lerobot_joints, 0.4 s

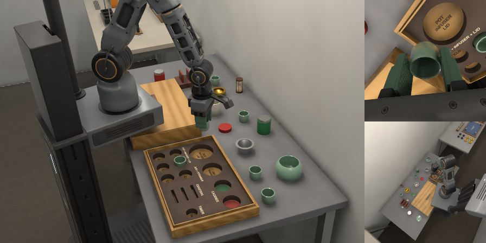R joints 46 22 136 1 22 5, 277 -220 936, 0 1 -100, -79 -61 -1, 40. Torso joints 581. Base. Camera -351 -1250 1725, 39 74 -55, 86 -51 -7
{"j1.pos": 45.8, "j2.pos": 21.6, "j3.pos": 136.3, "j4.pos": 1.2, "j5.pos": 22.2, "j6.pos": 5.4, "grip.pos": 43, "t1.pos": 580.7, "forward.pos": 0.0, "left.pos": 0.0, "turn_left.pos": 0.0}

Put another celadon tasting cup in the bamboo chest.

{"j1.pos": 64.2, "j2.pos": 23.1, "j3.pos": 136.1, "j4.pos": 0.5, "j5.pos": 21.3, "j6.pos": 0.6, "grip.pos": 40, "t1.pos": 580.7, "forward.pos": 0.1, "left.pos": 0.0, "turn_left.pos": 0.0}
